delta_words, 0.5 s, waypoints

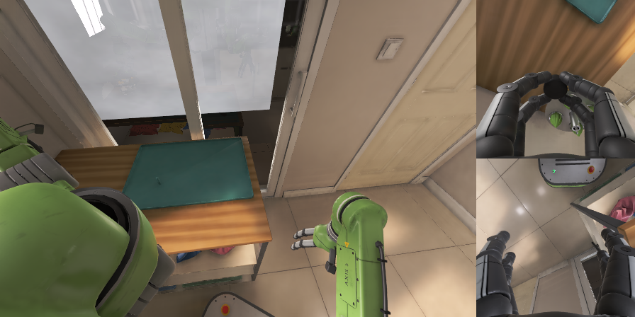R 254 600 174, 0 100 0, -91 0 42, 126, tips 18 -74 147, 18 74 147, -18 74 147, -18 -74 147. L -652 438 382, 0 100 0, 57 0 -82, 10, tips 19 12 145, 18 -13 145, -18 -13 145, -18 12 145. Base. Head 25 46. Camera 659, 0 72 70, 100 0 0

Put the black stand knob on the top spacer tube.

R right 0 tipaway 0 L left 54 up 24 near 88 ccw 21 close 10t499487494i502519491m502517493r502483492 B500500499 E499500
